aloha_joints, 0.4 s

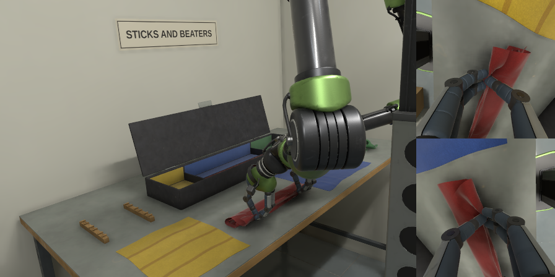R joints -47 -33 110 -50 -55 -101, 293 -118 835, 17 0 -98, -97 17 -17, 0, tips 0 -7 146, 12 2 147, -12 3 147. L joints -47 -33 109 -50 -55 -100, 294 119 834, 17 -1 -98, 97 18 17, 0, tips 0 6 145, 12 -4 147, -12 -3 146. Torso joints 750. Base. Camera -289 822 1295, 72 -65 -24, -68 -73 -8
[-0.814, -0.568, 1.911, -0.868, -0.958, -1.752, 0.00, 0.000, 0.006, 0.145, 0.012, -0.004, 0.147, -0.012, -0.003, 0.146, -0.821, -0.569, 1.915, -0.868, -0.964, -1.759, 0.00, 0.000, -0.007, 0.146, 0.012, 0.002, 0.147, -0.012, 0.003, 0.147, 0.750, 0.000, 0.000, 0.000]

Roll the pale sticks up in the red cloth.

[-0.817, -0.569, 1.910, -0.869, -0.965, -1.757, 0.00, 0.000, -0.022, 0.127, 0.012, 0.019, 0.133, -0.012, 0.019, 0.133, -0.821, -0.571, 1.914, -0.870, -0.969, -1.759, 0.00, 0.000, 0.023, 0.127, 0.012, -0.022, 0.133, -0.012, -0.021, 0.133, 0.750, 0.000, 0.000, 0.000]
